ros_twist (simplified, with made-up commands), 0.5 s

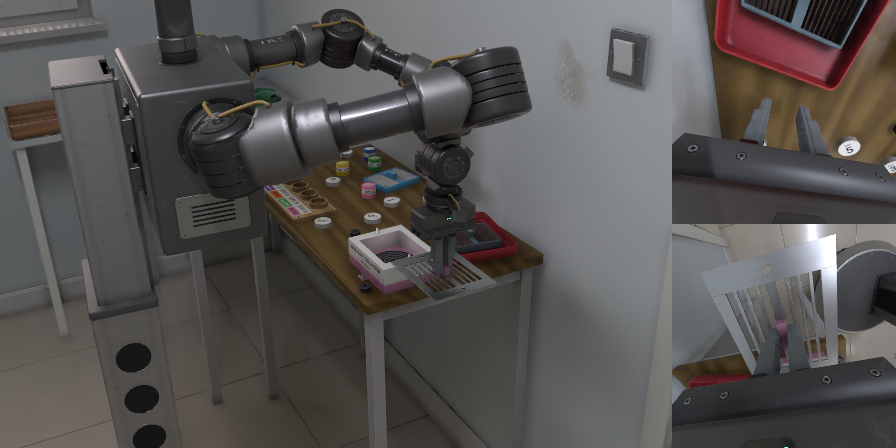R 454 -174 884, 0 0 -100, -100 -9 0, 11. L 635 192 839, 0 0 -100, -100 -1 0, 32. Base. Camera -133 -1324 1592, 29 86 -43, 94 -34 -5

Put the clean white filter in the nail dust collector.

right_twist: {linear: {x: 0.000, y: 0.000, z: 0.000}, angular: {x: 0.00, y: 0.00, z: 0.00}}
right_gripper: {position: 0.008}
left_twist: {linear: {x: -0.007, y: 0.222, z: -0.001}, angular: {x: 0.00, y: 0.00, z: 0.24}}
left_gripper: {position: 0.032}
cmd_vel: {linear: {x: 0.000, y: 0.000}, angular: {z: 0.000}}
